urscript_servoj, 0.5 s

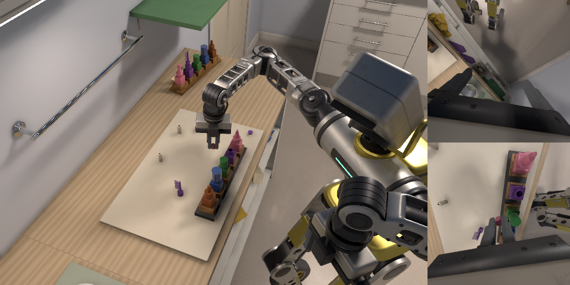R joints 56 88 -51 125 -89 95 150, 323 -364 963, 0 -1 -100, -92 39 -1, 13. L joints -12 136 44 107 -40 96 -137, 329 234 1204, 0 0 -100, 0 100 0, 110. Torso joints 400. Base. Camera 640 445 1837, -26 -66 -70, -94 35 1
servoj([0.9710, 1.5273, -0.8885, 2.1781, -1.5503, 1.6529, 2.6150]) # right
rq_move(225) # right
servoj([-0.2176, 2.3725, 0.7676, 1.8648, -0.6949, 1.6700, -2.3903]) # left
rq_move(0) # left
set_torso([0.400])
set_base([0.000, 0.000, 0.0000])

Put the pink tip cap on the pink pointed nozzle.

servoj([1.0277, 2.0793, -1.0954, 2.3641, -1.3981, 1.3876, 2.3025]) # right
rq_move(255) # right
servoj([-0.2200, 2.3727, 0.7664, 1.8678, -0.6975, 1.6655, -2.3895]) # left
set_torso([0.401])
set_base([0.000, 0.000, 0.0001])
